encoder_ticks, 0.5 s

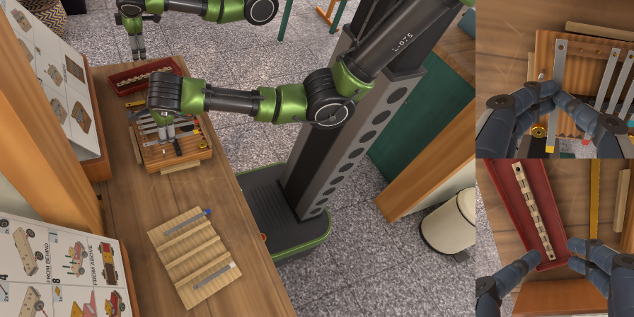R joints 7 10 91 -40 -94 -102, 527 -344 147, 0 0 -100, -1 100 0, 28, tips 0 -23 145, 12 22 147, -12 22 147. L joints -20 14 80 37 -79 111, 525 -11 111, -1 0 -100, 5 -100 -1, 0, tips 0 7 145, 12 -6 147, -12 -6 147. Torso joints 814. Base. Camera 618 556 808, -30 -51 -81, -92 36 12
2124,2164,3080,1596,982,882,28,0,-23,145,12,22,147,-12,22,147,1818,2202,2961,2468,1153,3307,0,0,7,145,12,-6,147,-12,-6,147,814,0,0,2048

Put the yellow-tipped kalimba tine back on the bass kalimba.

2125,2163,3081,1597,982,882,28,0,-23,146,12,22,147,-12,22,147,1754,2244,2856,2469,1228,3301,0,0,-2,141,12,2,144,-12,2,144,814,0,0,2048
